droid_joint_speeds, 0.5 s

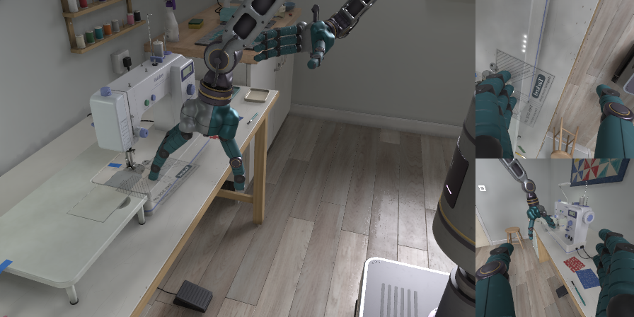R joints 53 53 13 83 52 78 -54, 710 -368 1010, 41 90 -12, 91 -41 2, 202, tips 0 -119 232, 37 116 235, 0 116 235, -37 116 235. L joints -25 63 -35 88 15 25 11, 822 154 826, 22 6 -97, -94 -27 -22, 202, tips 0 120 232, 37 -116 234, 0 -116 235, -37 -115 235. Torso joints 118. Camera 408 1013 1472, 28 -80 -53, -95 -33 0

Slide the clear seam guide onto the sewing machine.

[0.00, 0.00, 0.00, 0.00, 0.00, 0.00, 0.00, 0.00, 0.000, 0.000, 0.000, 0.000, 0.000, 0.000, 0.000, 0.000, 0.000, 0.000, 0.000, 0.000, 0.15, -0.15, 0.15, 0.11, -0.16, -0.08, -0.39, 0.00, 0.000, 0.000, 0.000, 0.000, -0.002, 0.000, 0.000, -0.003, 0.000, 0.000, -0.004, -0.001, 0.000]
